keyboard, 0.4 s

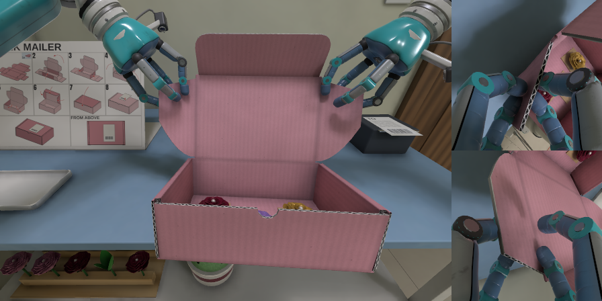R 194 98 329, -61 79 4, -76 -60 27, 33, tips 0 -24 124, 23 0 123, 0 22 123, -23 0 123. L -87 97 336, 61 79 0, 77 -60 22, 16, tips 0 16 121, 8 0 117, 0 -13 119, -9 0 117. Base. Head 0 32. Camera 287, 0 53 85, 100 0 0

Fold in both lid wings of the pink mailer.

R> a21 s7 k4 e11 j7 x11 thumb 0 5 -1 index -5 0 0 middle 0 -4 0 ring 5 0 0 L> d20 s8 k5 q11 l7 x14 thumb 0 -12 -6 index -15 0 -9 middle 0 16 -9 ring 16 0 -9
